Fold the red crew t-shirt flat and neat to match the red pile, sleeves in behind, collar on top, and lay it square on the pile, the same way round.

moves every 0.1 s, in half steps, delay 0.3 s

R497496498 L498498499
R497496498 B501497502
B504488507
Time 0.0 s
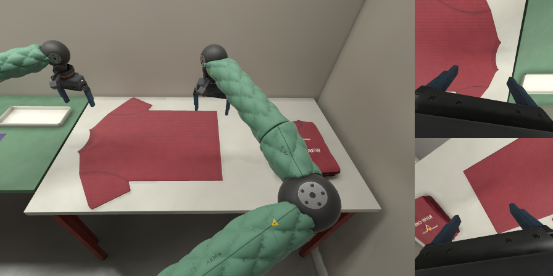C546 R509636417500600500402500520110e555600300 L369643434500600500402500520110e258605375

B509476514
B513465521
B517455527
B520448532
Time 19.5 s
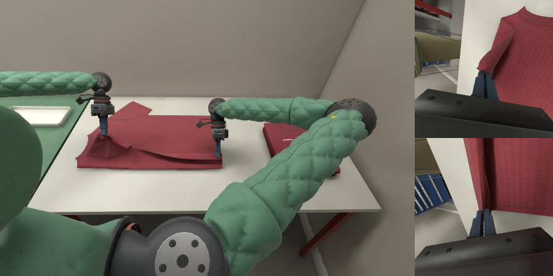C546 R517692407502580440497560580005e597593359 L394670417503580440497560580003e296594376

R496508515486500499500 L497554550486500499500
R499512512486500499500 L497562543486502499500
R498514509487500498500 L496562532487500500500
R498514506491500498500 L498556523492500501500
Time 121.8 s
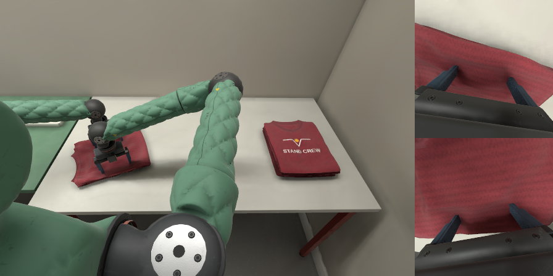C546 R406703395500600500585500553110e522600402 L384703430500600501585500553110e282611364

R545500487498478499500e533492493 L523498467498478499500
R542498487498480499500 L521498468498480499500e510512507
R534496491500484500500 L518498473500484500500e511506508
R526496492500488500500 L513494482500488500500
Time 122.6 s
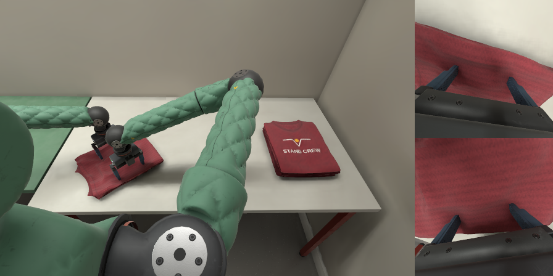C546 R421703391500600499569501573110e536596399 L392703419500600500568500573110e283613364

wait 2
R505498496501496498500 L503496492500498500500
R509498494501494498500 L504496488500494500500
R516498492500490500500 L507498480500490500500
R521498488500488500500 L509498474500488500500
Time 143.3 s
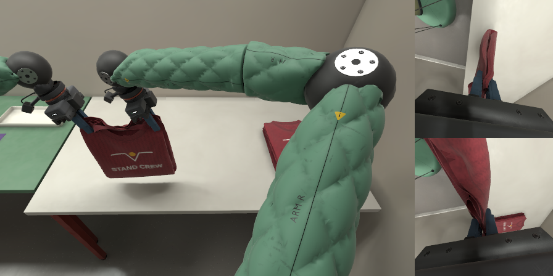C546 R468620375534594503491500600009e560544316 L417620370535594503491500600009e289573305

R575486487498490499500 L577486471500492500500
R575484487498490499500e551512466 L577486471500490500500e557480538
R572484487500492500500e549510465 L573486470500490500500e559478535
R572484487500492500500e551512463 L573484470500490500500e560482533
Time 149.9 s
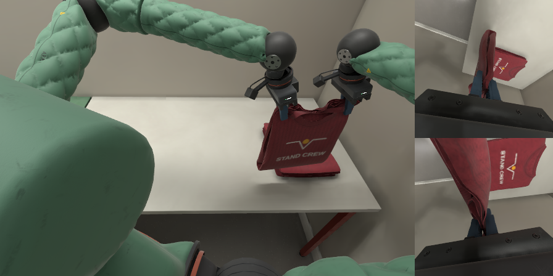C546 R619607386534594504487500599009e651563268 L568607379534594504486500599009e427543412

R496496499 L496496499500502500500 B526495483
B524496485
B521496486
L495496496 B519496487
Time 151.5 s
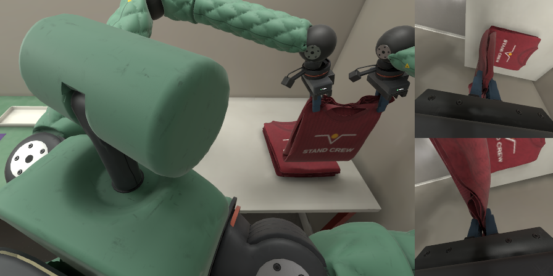C546 R643607389534594501497500600009e663563269 L591606388534594501497500600009e455544435

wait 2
R498502496 L498502493
R500510493 L500510490
R503520490500498500500 L502520487
R504526488 L504528485500498500500
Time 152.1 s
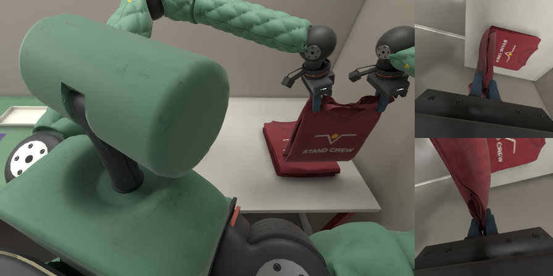C546 R643607389534594501497500600009e663564269 L591607387534594501497500600009e455544435

R504534491500498500500 L502534484
R503540492500498500500 L502538487500498500500
R502540494500498500500 L502538491500496500500e524520501
R500536497500496500500 L501538496e522520501
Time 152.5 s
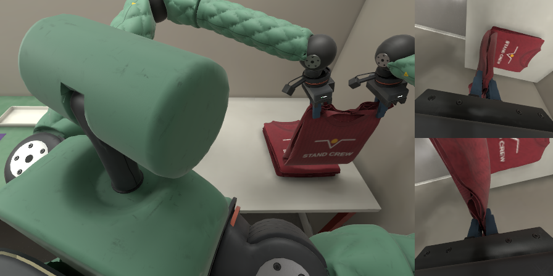C546 R645613387534594501496500600009e664567267 L592613385534594501496500600009e459546435

R497530508496498499500 L498532506496498499500e510532510
R496528519491500498500 L496528519491500498500
R494522538488500499500 L494524538488500499500
R493522550487500498500e492476580 L493522550487500498500
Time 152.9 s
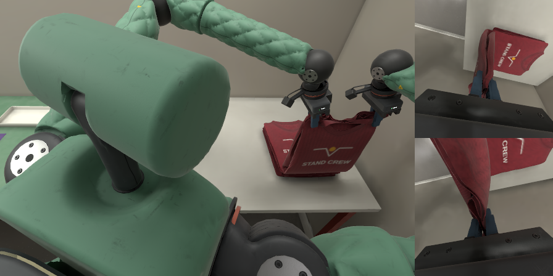C546 R646623388534594500494502600009e664570267 L593622385534594500493502600009e461549436

R493520550487500498500e490476583 L493522550487500498500
R495518544488500499500e489484577 L493522542488500499500
R497520538488500499500e489490574 L495520536487500500500
R495520536488500499500e486492578 L495520536486500499500
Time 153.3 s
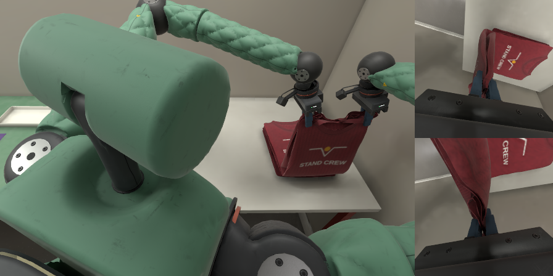C546 R645627397535593492494511599009e663565281 L592627394535593493494510599009e455559441

R494520538487500500500e484492581 L495520539487500498500
R494520541486500499500 L493522542487500498500
R494518541487500498500 L494520541488500499500
R494518538488500499500 L494518538488500499500
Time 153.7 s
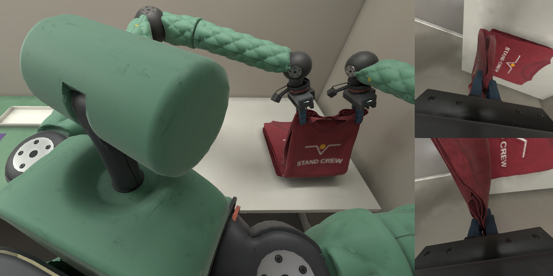C546 R644633405535592484494519598009e661563293 L592632402535592484494519598009e451568445

R495514529491500498500 L495514529490500500500e500542507
R496510522493500500500 L496510525491500498500e501534506
R496504515496500499500 L496506515493500500500
R497502510496500499500 L496504509
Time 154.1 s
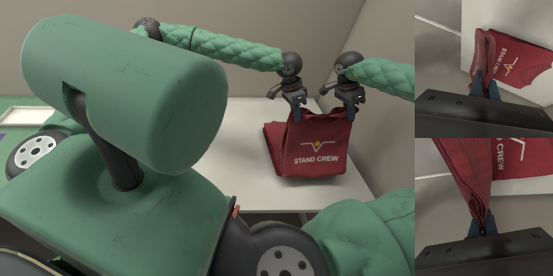C546 R644637414536590476494528596009e657562306 L591637410536590476494528596009e447577447

hold
L497498500
R496496499
hold
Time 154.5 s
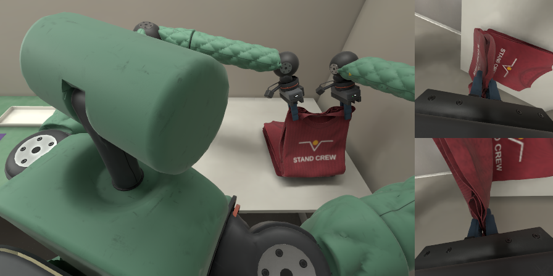C546 R644639416536589473494531595009e656561310 L591639413536590474494531595009e446579448

hold
hold
R498496499
R500496500 L498496499
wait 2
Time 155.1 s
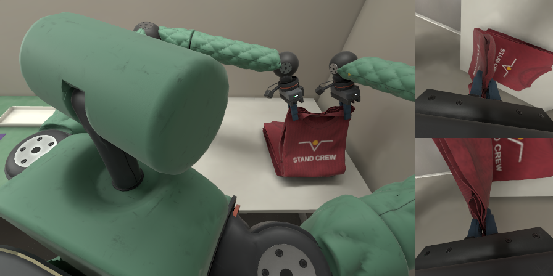C546 R644639416536589473494531595009e656561311 L591639413536590474494531595009e446579448

hold
hold
hold
hold
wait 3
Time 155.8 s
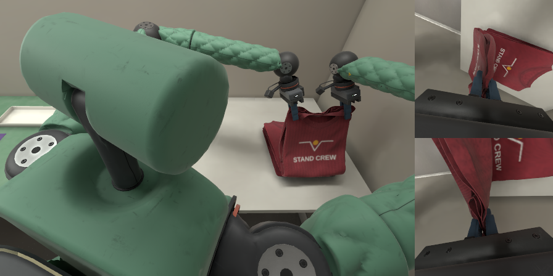C546 R644639416536589473494531595009e656561311 L592639413536590474494531595009e447579448

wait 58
R496496505497500500500 L496496505496500499500
R495496514494500498500 L496496515494500498500
R493496525491500498500 L495496526491500498500
R493496535488500499500 L493496535488500499500
R495496539486500499500 L494498541486500499500
R494498541484498498500 L494500541486500499500
R494504538487498498500 L495506536486500499500
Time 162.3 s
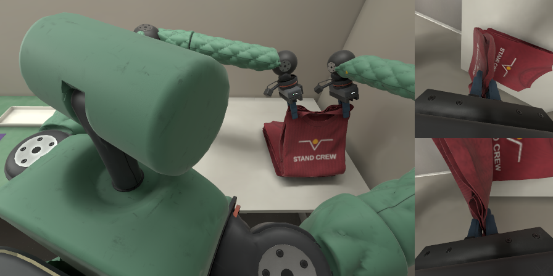C546 R644639420536588469494535593009e653561318 L591639417536588469494535593009e445584449

R495512536488500499500 L495510536488500499500e507538500
R496518535488500499500 L495520536488500499500
R496526535488500499500 L495524534488500499500
R496534532490500497500e464528573 L494534531488500499500
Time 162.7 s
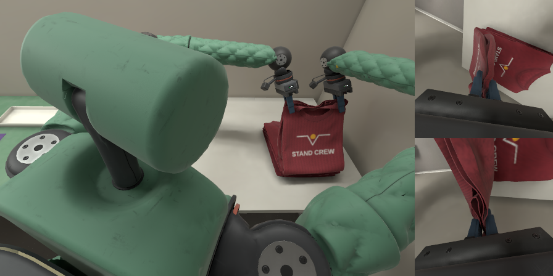C546 R643640429537584461494544589009e648562331 L591640426537584460494545589009e443591449

R495538529490500497500e463530572 L494540531488500499500
R495540526490500500500 L495542526488500499500
R494538521490498500500 L497540520491500498500
R496530515493498500500 L498530513493500500500
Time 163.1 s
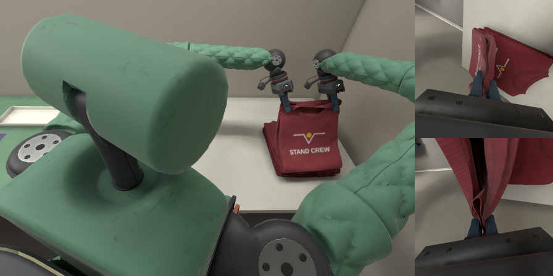C546 R643647437537580454495552585009e642565342 L590647433537580454495552585009e443599450

R497520508 L497520508
R496506502498500499500
R497498498
hold
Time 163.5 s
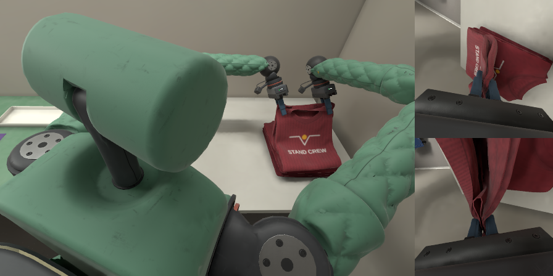C546 R642655441537577449494557582009e639570349 L590655438537577449495557582009e443606449

R498496499 L497498500
L497498500
hold
hold
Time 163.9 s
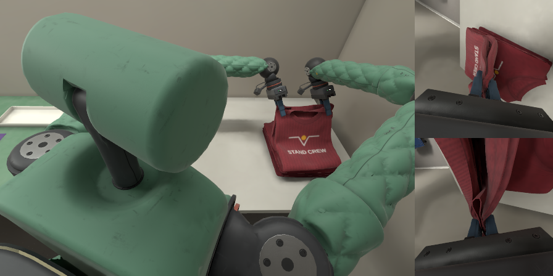C546 R642656441538577449495557582009e638570349 L590656438537577449495557582009e443607449

R498496499
hold
hold
hold
hold
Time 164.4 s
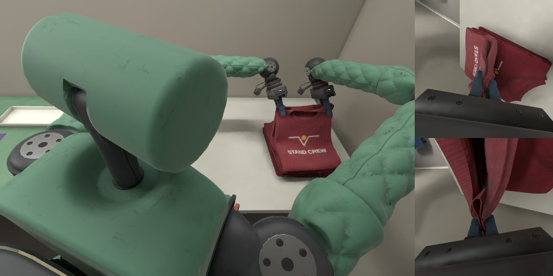C546 R643656441538577449495557582009e638570349 L590656438537577449495557582009e443607449

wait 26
L497498498498500499500
R496500502497500500500 L496502502
R497506508 L497506508497500500500
R496516515496500499500 L496514515494500501500e519520494
R497522518494500498500 L497522518493500500500
R494530521491500498500 L495530524491500498500
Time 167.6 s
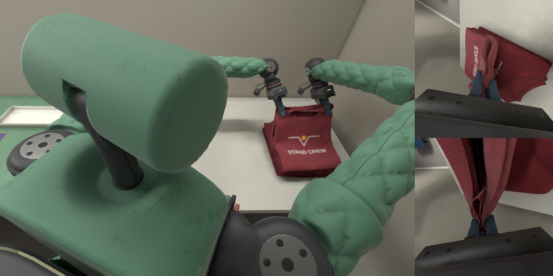C546 R642657442537577448494558581009e638571351 L590657439538577448495558581009e443608449

R495534524488500499500 L495536524490500497500
R493538525488500499500 L493540525488500499500
R495538524491500498500 L495538524490500500500
R496536522491498498500 L496536522491500498500
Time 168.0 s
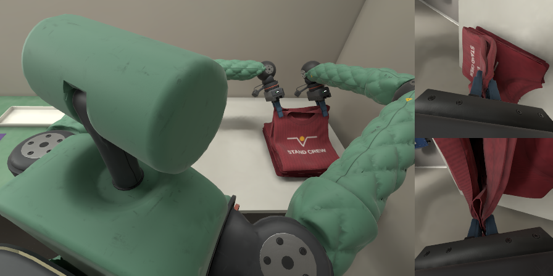C546 R642663447538573443495563578009e633577358 L589663443538573443495563578009e444614449

R497538520491498498500 L494538521491500498500e530538487
R494538521491500498500 L494540521490498500500
R496538519491500498500 L497538520490498500500
R497540518491500498500 L497542518493500500500
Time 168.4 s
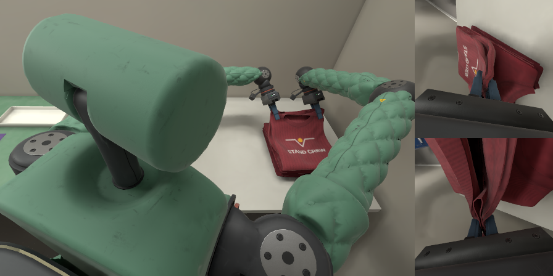C546 R642672452538569438495568573009e626585367 L589672449538569438496568573009e446621447

R497540518491498498500 L497540518493500500500
R496538515491498498500 L495538516493500500500
R496530512493500500500 L496530512493500500500
R495522506496500499500 L497522508496500499500
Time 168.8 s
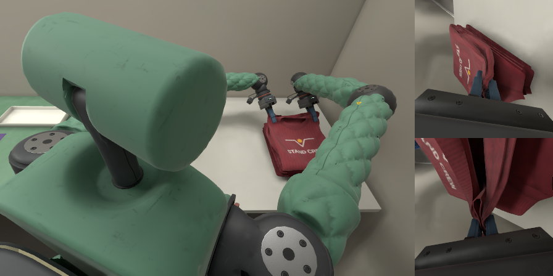C546 R641683457539564434496573568009e618594375 L589683454539564434495573568009e449628445

R499512502 L498512503e531516489
R498504499 L498504503498500499500e532506491
Le529506492
R497498498 L497496500500500500500
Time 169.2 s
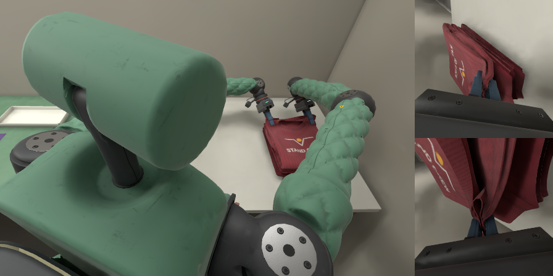C546 R641687459539562432496575566009e613600379 L589687455539562432496575566009e451632443

hold
R498496496499500502526 L497496498500500500526
R498488489 L497488490
R499480482 L499480484
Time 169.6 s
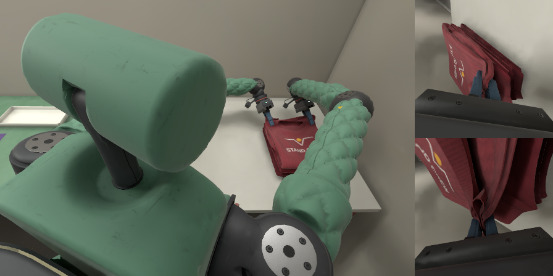C546 R641687459539562432496575566009e613600379 L589687456539562431496575566009e451631444

R499482484 L498482486
R498490493
L497496498
L498496499
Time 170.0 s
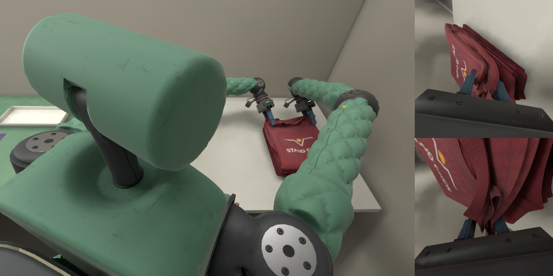C546 R641685457539562432495575566035e616598377 L589685454539562431496575565035e450631444

hold
hold
hold
hold
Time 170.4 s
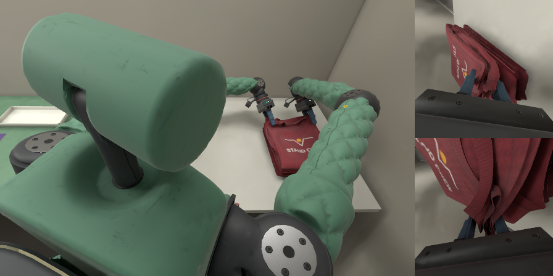C546 R641685457538562432495575565035e615598377 L589685454539562431496576565035e450631444

R498496496
R496496495
hold
hold
hold
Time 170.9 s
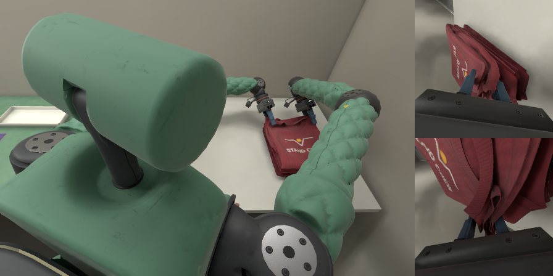C546 R641685457538562432495575566035e616598377 L589685454539562431496576565035e450631444

hold
R498494503 L498496503
R498494509 L497496510
R495496516501500498500 L496496519
R496498522 L495498526503500500500
R494498528 L495498529
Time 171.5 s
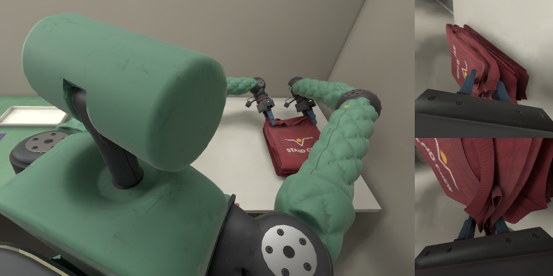C546 R641685458538562432495575566035e615598378 L589685454539562431496576565035e450631444

R494496531 L496496532
R494494531503500500500 L495496534503500500500
R495494526 L494496531504500501500
R495494526506500499500 L495494529507500500500
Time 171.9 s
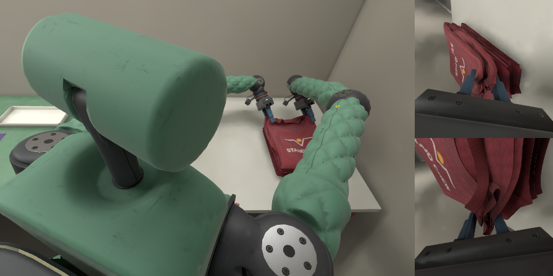C546 R641685463538562432496575566035e608602382 L588685460539562432496575566035e453630443

R495492526510500500500 L495492529509500502500e540488490
R495488526510500500500 L494490531510500500500e539486492
R496486519510500500500 L497486528510500500500
R492488514 L496488522
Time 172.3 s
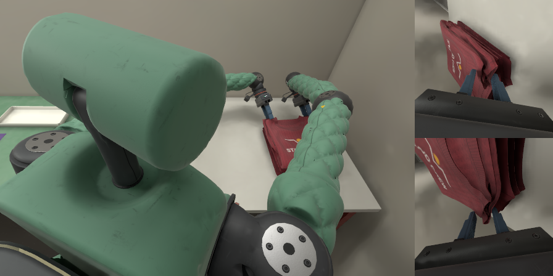C546 R640685470538564433496573568035e601605387 L588685467538565434496573569035e455628443

R495490506506498499500 L496490515504500501500
R496496499
R500494493
hold
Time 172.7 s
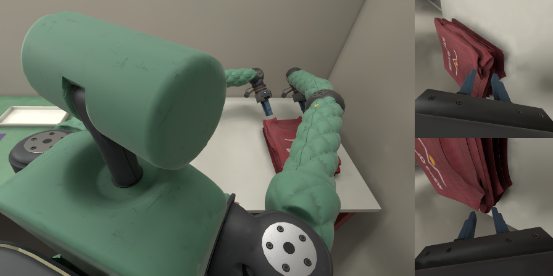C546 R639683476538568438495569573035e597606389 L587683473538568438496569573035e457625444

hold
R496488492503500500540 L497490498503500500540
R496480495506500499540 L497480498507500500540
R499466494510502500540 L498466499512500501540
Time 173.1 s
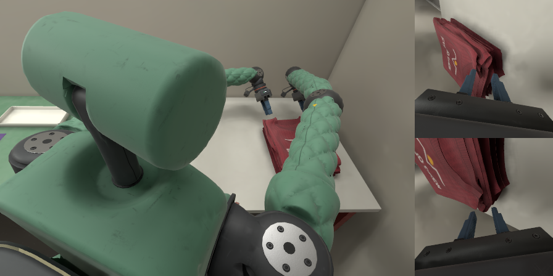C546 R640683476538569438495568573035e597606389 L587683473538569438495568573035e457625444

R496458495514500501540 L498456499514498501540
R500446493519500502540 L498444496520500500540e505460506
R498438493523502502525 L496438492523502502529
R501428486526504505500e538450473 L497426488525504504500
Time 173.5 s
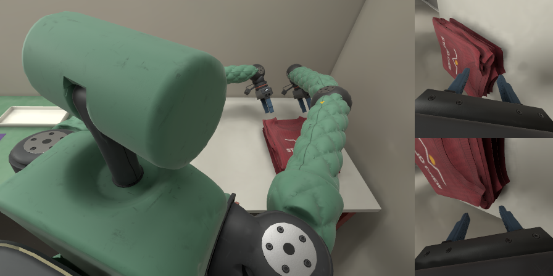C546 R640677476538573443495563577085e604598385 L588677473538573443495563578080e454620445

R501426476525506507500e544448458 L496424479526504505500
R504426465525506507500 L495424471526506505500
R501430458525506507500 L491428466525506507500
R499434454525506507500 L489436462525506507500
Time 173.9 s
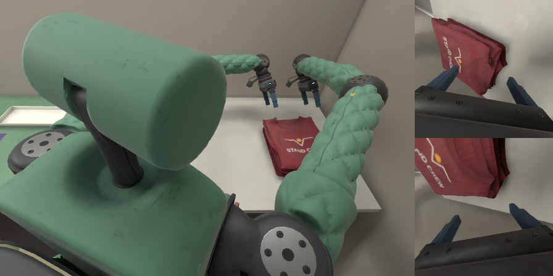C546 R640664474535583456495549587110e618582374 L587664471535583456495548588109e449606448

R496440452525506507500 L487442458525506507500e501440498
R490450450522504507500 L485454454522504507500e502444497
R487456448520504507500 L483458452520502507500
R483464442517502508500 L480464447515502506500
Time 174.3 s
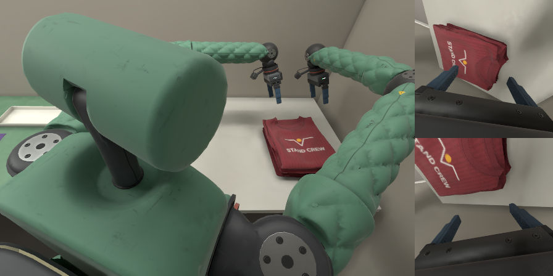C546 R641650464530592473497529596110e633570356 L585650462529592473497528596109e445592449

R483464440517502508500 L476464442515502506500
R482466434517502508500 L471468435517502508500e496458495
R480470430516502509500 L469470431515502506500e498454493
R480474427514500508500 L469474429515500506500
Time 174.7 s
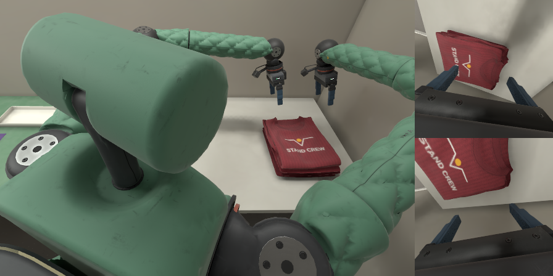C546 R638644453525595484497518598110e645565338 L582643452524596484497518598109e442581449

R480480430515500506500e531502433 L469480431515500506500
R481486438514500505500e525506444 L471486438511502506500
R484490448509502504500e520514457 L474490448509502504500
R488494463505502504500e512512474 L479496464508500503500
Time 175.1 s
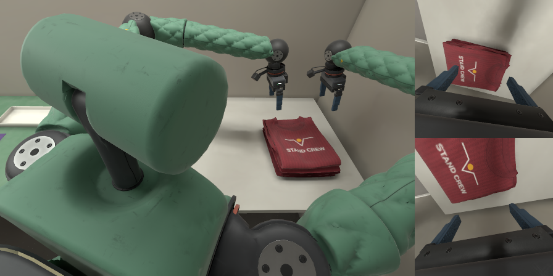C546 R635639439520598495497506600110e654564319 L577639437520598495497506600109e439569447

R491498476503500502500 L485498476
R494498485 L491498488502500501500
L495496494
hold
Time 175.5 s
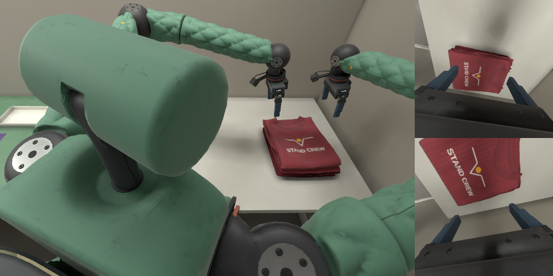C546 R633638430518598500498500600110e657565309 L573638429518598500497500600109e438565446

hold
hold
B494500500
B484500500
B472500500
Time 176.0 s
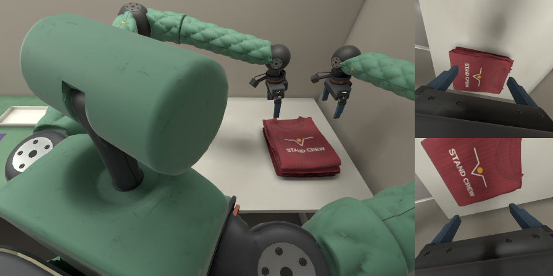C546 R633638430518598500498500600110e658565308 L573638429517598501498500600109e439564446

B460500500
R493490492 L493492492 B449499501
B442498503
B435498502
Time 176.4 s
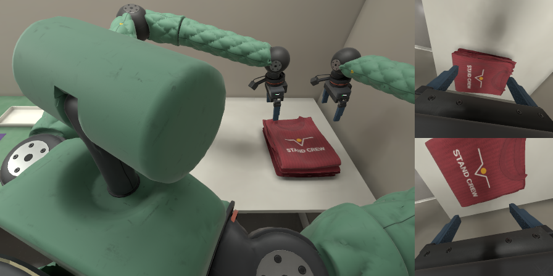C546 R629638420517598500498501600110e654564297 L569638419517599500498500600109e435563436

B432500499
B433501498
B434501499
B438501499
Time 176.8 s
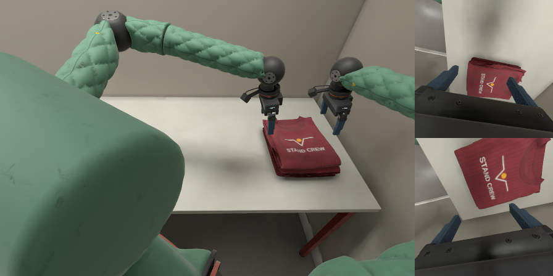C546 R620637399518598500497500600110e644565274 L559637398517598501498500600109e424564412

B443501499
B450501500
B461500500
B473500499
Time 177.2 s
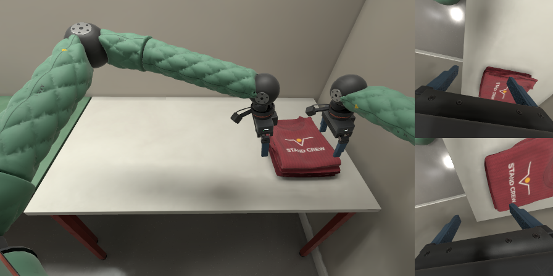C546 R610638374518598500498500600110e634565251 L550638373517598501498500600109e415564388

B485500500
hold
hold
hold
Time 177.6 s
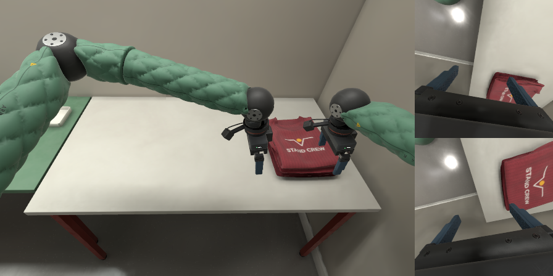C546 R604637360518598500498500600110e629565240 L544638359517598501498500600109e411565377

hold
hold
hold
hold
